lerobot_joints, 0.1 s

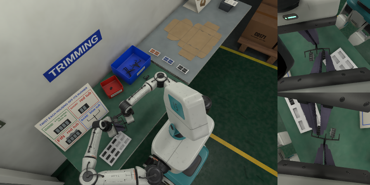R joints 84 5 -84 91 83 -95 19, 406 47 859, 1 0 -100, 91 -41 1, 6. L joints 102 47 -112 103 122 -63 110, 408 118 864, -19 -42 -89, -90 43 -1, 13. Torso joints 302. Base. Camera 22 319 2141, 33 -34 -88, -77 -63 -4
{"right_j1.pos": 83.6, "right_j2.pos": 5.1, "right_j3.pos": -84.4, "right_j4.pos": 90.8, "right_j5.pos": 83.3, "right_j6.pos": -95.0, "right_j7.pos": 19.4, "right_grip.pos": 4, "left_j1.pos": 101.9, "left_j2.pos": 46.5, "left_j3.pos": -111.7, "left_j4.pos": 103.4, "left_j5.pos": 121.8, "left_j6.pos": -63.4, "left_j7.pos": 109.8, "left_grip.pos": 10, "t1.pos": 302.0, "forward.pos": 0.0, "left.pos": 0.0, "turn_left.pos": 0.0}

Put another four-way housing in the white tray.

{"right_j1.pos": 83.6, "right_j2.pos": 5.2, "right_j3.pos": -84.4, "right_j4.pos": 90.8, "right_j5.pos": 83.3, "right_j6.pos": -95.0, "right_j7.pos": 19.4, "right_grip.pos": 0, "left_j1.pos": 101.4, "left_j2.pos": 44.0, "left_j3.pos": -111.5, "left_j4.pos": 99.9, "left_j5.pos": 124.0, "left_j6.pos": -66.7, "left_j7.pos": 109.7, "left_grip.pos": 0, "t1.pos": 302.0, "forward.pos": 0.0, "left.pos": 0.0, "turn_left.pos": 0.0}
